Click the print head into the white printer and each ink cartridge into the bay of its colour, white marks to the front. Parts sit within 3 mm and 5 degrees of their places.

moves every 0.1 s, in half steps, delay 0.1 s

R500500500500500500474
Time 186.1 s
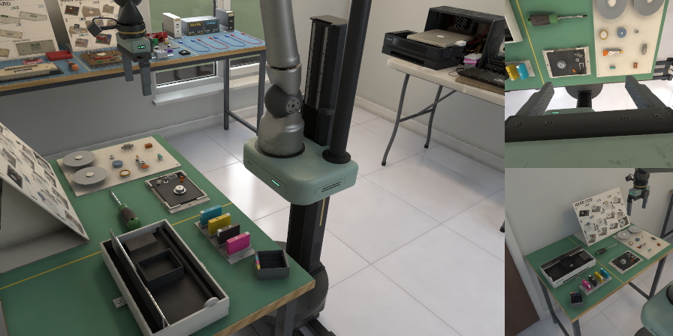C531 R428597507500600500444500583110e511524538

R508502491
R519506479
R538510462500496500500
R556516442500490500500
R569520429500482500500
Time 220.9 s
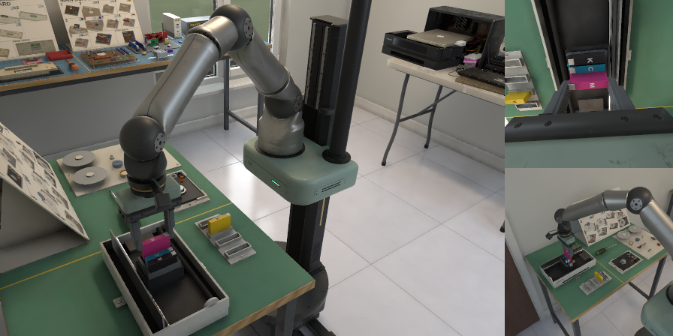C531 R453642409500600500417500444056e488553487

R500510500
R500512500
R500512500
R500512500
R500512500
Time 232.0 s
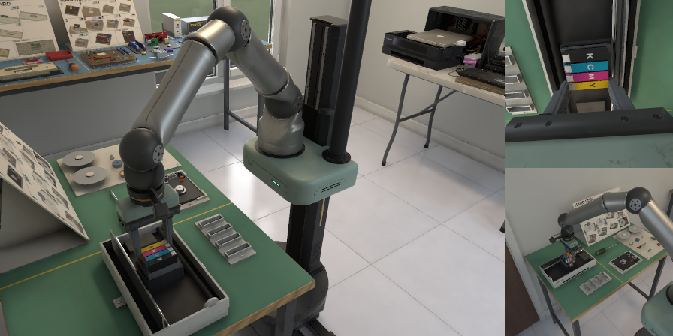C531 R451649412500600500417500444057e487554487

hold
hold
R500496500
R501480502
R501460502
R503434503
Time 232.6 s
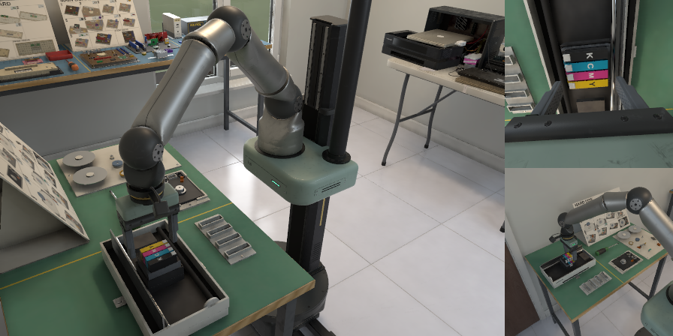C531 R451647412500600500417500444080e487553488

R504414505
R511404517
R519408531
R528424547
R532444556
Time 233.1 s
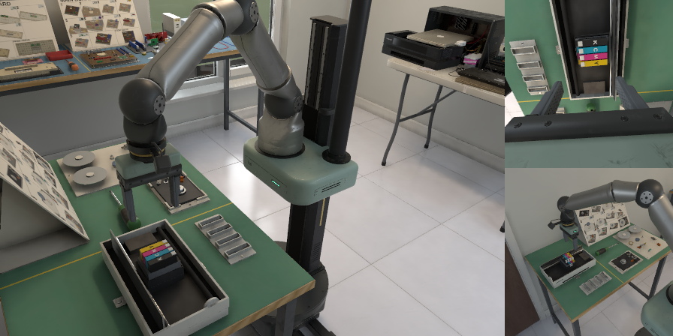C531 R454625416500600499417499444080e492545495

R530468550
R522486537
R512496518
hold
hold
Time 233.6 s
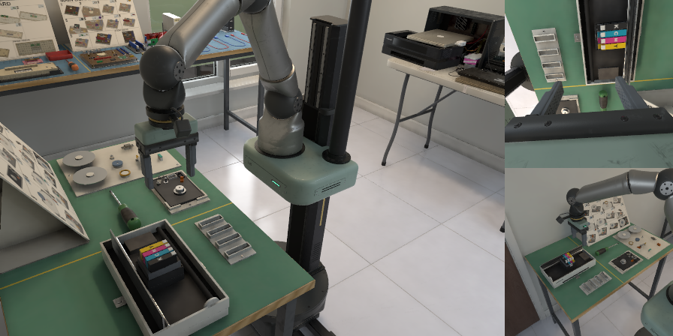C531 R460616427500600499417499444080e499536506

hold
hold
hold
hold
hold
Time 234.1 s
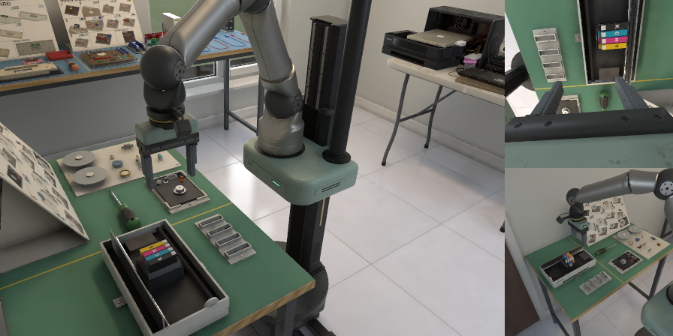C531 R460616427500600500417500444080e499536506

hold
hold
hold
hold
hold
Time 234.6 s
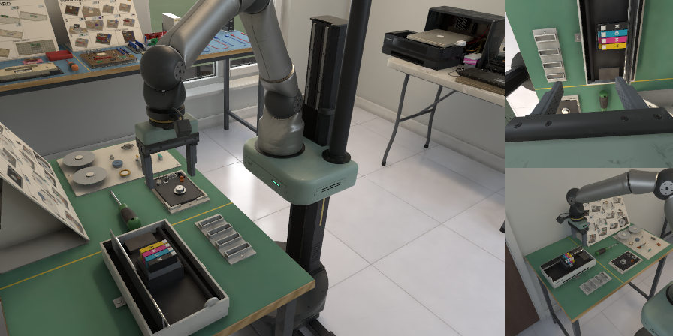C531 R460616427500600500417500444080e499536506

done
